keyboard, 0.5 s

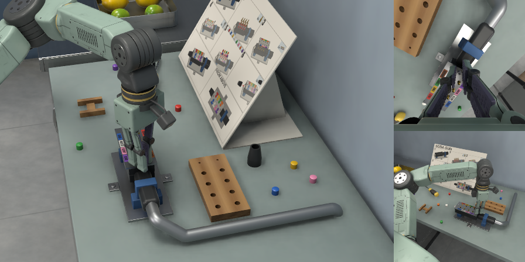R -105 818 1013, 0 100 0, -68 0 -73, 12. Camera 905, 0 60 80, 100 0 0

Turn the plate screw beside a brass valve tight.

> d1 w2 q15 x12
